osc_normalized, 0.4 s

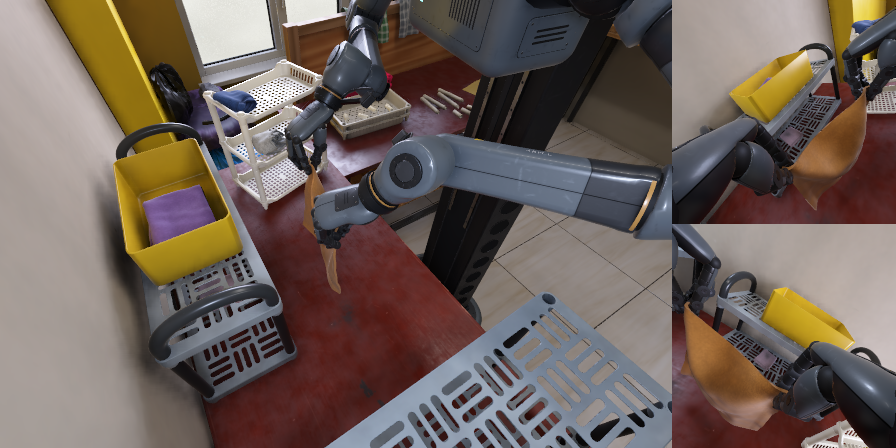R 381 -40 277, 8 15 -99, 98 16 10, 0, tips 17 37 124, 24 51 125, 6 50 125, -13 47 121. L 385 165 287, -4 -18 -98, -95 32 -2, 0, tips 14 -40 124, 24 -52 125, 6 -47 124, -13 -47 121. Base. Camera 500 534 743, -19 -63 -75, -94 33 -3

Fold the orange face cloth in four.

[-0.027, -0.014, 0.027, -0.039, -0.007, 0.119, 1.00, 0.000, 0.000, 0.000, 0.000, 0.000, 0.000, 0.000, 0.000, 0.000, 0.000, 0.000, 0.000, -0.054, 0.002, -0.024, 0.034, -0.115, 0.136, 1.00, 0.000, 0.000, 0.000, 0.000, 0.000, 0.000, 0.000, 0.000, 0.000, 0.000, 0.000, 0.000, 0.000, 0.000, 0.000]
